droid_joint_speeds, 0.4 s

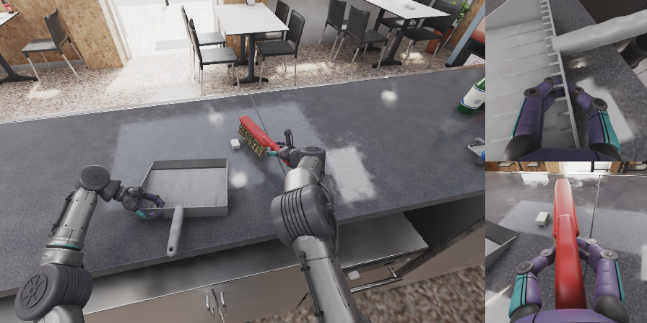R joints 124 -11 -38 76 117 -49 -12, 550 -220 70, 85 27 -46, 31 -95 1, 16, tips 0 -12 95, 8 14 96, -8 14 96. L joints 86 30 112 47 -56 -99 -3, 418 123 33, -23 -72 -65, -90 41 -14, 0, tips 0 4 95, 8 -6 97, -8 -2 95. Torso joints 411. Camera 59 -17 570, 66 -15 -73, -21 -98 0

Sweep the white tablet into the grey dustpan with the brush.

[-0.03, 0.01, 0.02, -0.03, 0.02, 0.00, -0.02, 0.99, 0.000, 0.000, 0.000, 0.000, 0.000, 0.000, 0.000, 0.000, 0.000, 0.07, -0.19, -0.06, -0.35, 0.00, -0.27, -0.32, 1.00, 0.000, 0.000, 0.000, 0.000, 0.000, 0.000, 0.000, 0.000, 0.000, 0.000]
